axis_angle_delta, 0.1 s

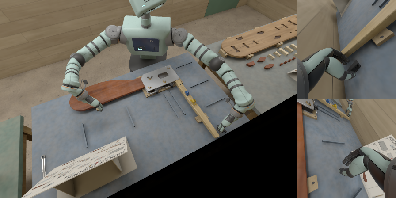R 605 -237 110, 0 0 -100, 40 92 0, 17, tips 13 24 105, 17 54 106, 3 55 105. L 633 513 34, 11 11 -99, -74 68 0, 33, tips 13 -17 104, 18 -62 105, 4 -63 105. Base. Camera 958 120 845, -51 -7 -85, -10 99 -3

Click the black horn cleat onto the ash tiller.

right position: 0.0 0.0 0.0; gripper: 1.8; thumb: 0.0 0.0 0.0; index: 0.0 0.0 0.0; middle: 0.0 0.0 0.0
left position: -0.1 0.0 -1.0; gripper: 3.3; thumb: 0.0 0.0 0.0; index: 0.0 0.0 0.0; middle: 0.0 0.0 0.0
base: 0.0 0.0 0.0
